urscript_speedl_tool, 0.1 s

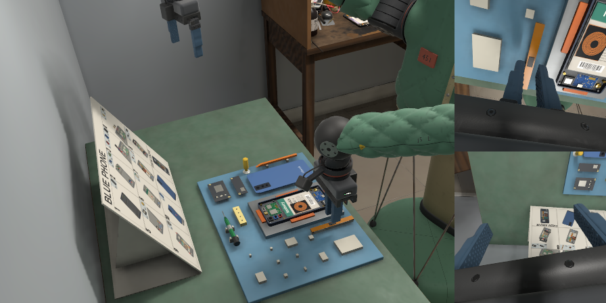R -153 486 1114, 0 100 0, 55 0 -84, 110. L 161 774 773, 0 100 0, -30 0 95, 17. Camera 829, -6 60 80, 99 10 0

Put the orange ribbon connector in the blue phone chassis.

speedl(in_tool([0.000, 0.000, 0.000, 0.00, 0.00, 0.00]), a=5) # right
rq_move(0) # right
speedl(in_tool([0.002, 0.004, 0.049, 0.00, 0.00, 0.00]), a=5) # left
rq_move(216) # left
